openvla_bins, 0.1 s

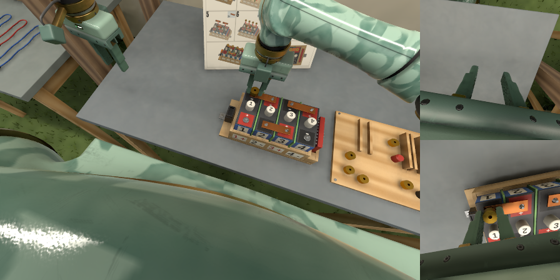R 130 -145 477, 0 38 92, 95 28 -12, 23. L -249 -204 434, 0 38 93, -89 -41 17, 42. Base. Head 19 68. Camera 498, 0 -38 -92

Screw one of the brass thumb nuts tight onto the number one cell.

128 128 128 128 144 167 0 128 128 128 128 128 128 98 128 128 128 128 128
